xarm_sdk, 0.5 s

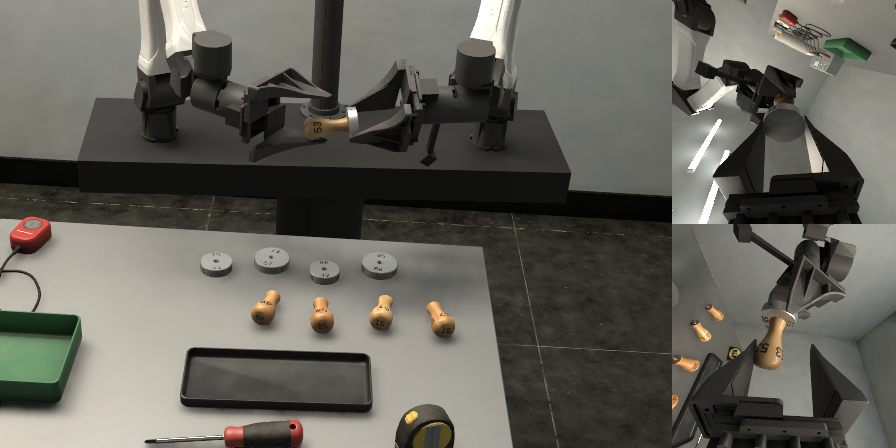R 345 -26 250, 55 83 -1, -3 4 100, 72. L 343 26 238, 10 -99 -1, 88 10 -47, 52. Camera 1859 -113 1035, -84 7 -54, 4 100 5
right.set_servo_cartesian([345.2, -26.4, 249.6, 90.9, 2.9, 146.7])
right.set_gripper_position(819)
left.set_servo_cartesian([342.5, 26.4, 237.9, -91.8, 62.2, -175.7])
left.set_gripper_position(595)

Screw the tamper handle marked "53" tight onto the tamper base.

right.set_servo_cartesian([349.7, -28.2, 249.4, 90.9, 3.2, 144.9])
left.set_servo_cartesian([342.0, 23.2, 237.4, -91.6, 7.2, -174.6])
left.set_gripper_position(540)
